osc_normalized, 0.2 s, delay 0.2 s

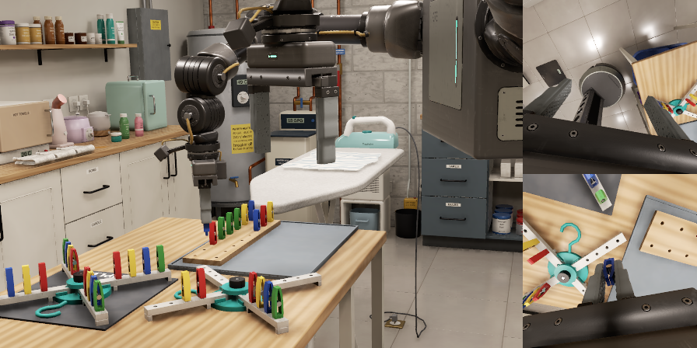R 551 -266 138, 0 0 -100, 15 -99 0, 15. L 383 312 355, 0 0 -100, 60 -80 0, 110. Base. Camera 400 1124 469, 2 -98 -17, -100 -2 -3

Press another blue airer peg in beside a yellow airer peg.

[0.078, 0.285, -0.008, 0.001, -0.010, 0.119, 1.00, 0.000, 0.000, 0.000, 0.000, 0.000, 0.000, -1.00, 0.000, 0.000, 0.000]
